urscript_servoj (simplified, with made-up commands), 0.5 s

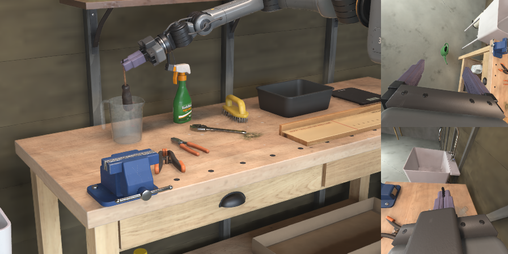R joints 60 91 -76 88 -8 -5 74, 592 -666 280, 90 -14 -41, -1 -95 31, 5. L joints 27 102 -5 140 -65 3 -32, 410 349 364, 56 -15 -81, 3 -98 20, 94. Torso joints 518. Base. Camera 1374 958 653, -51 -80 -31, -84 54 0
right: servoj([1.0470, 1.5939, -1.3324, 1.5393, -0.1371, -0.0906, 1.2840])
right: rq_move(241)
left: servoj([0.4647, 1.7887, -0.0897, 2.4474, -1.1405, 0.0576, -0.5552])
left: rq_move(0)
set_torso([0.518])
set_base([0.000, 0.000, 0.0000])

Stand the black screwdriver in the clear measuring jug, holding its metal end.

right: servoj([0.9194, 1.4734, -1.4098, 1.3952, 0.0766, -0.0853, 1.3772])
right: rq_move(255)
left: servoj([0.4626, 1.7883, -0.0880, 2.4474, -1.1403, 0.0572, -0.5548])
